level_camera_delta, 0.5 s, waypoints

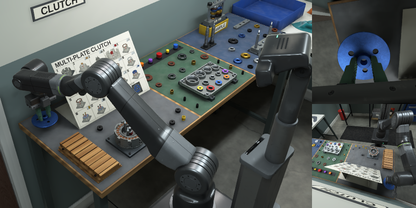R -439 1012 1190, 0 100 0, 71 0 70, 27. Base. Camera 1945, 1 62 79, 100 -2 0

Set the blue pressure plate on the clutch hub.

R620443459500546500473 B500500500
